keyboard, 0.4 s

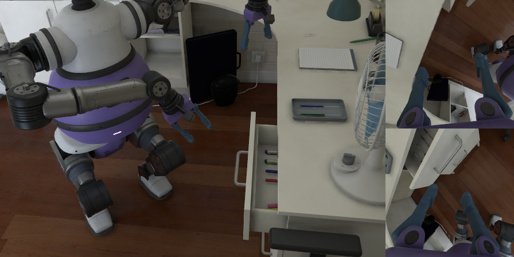R -34 804 918, 51 86 6, -81 50 -30, 52. L 177 704 1263, 0 100 0, -81 0 -59, 100. Camera 1000, -4 65 75, 100 6 0

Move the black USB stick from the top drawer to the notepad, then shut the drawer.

R> d39 f70 s22 i9 e10 l20 x11
